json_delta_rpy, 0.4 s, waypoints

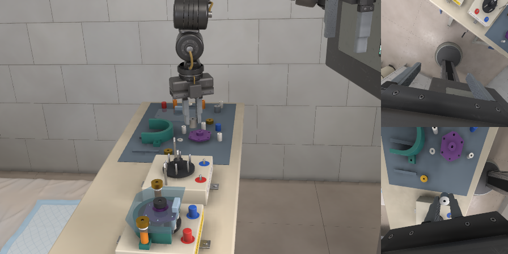R 500 -193 121, 0 0 -100, -100 -8 0, 22. L 256 142 403, 0 0 -100, 0 -100 0, 110. Base. Camera 684 932 623, -14 -90 -42, -98 18 -4

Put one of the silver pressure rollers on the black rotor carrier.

{"right": {"position": {"x": 42.0, "y": 81.9, "z": 17.3}, "rotation": {"roll": 0.0, "pitch": 0.1, "yaw": 0.1}, "grip": 0.00}, "left": {"position": {"x": 0.2, "y": 0.0, "z": 0.1}, "rotation": {"roll": -0.1, "pitch": 0.0, "yaw": 0.0}}}
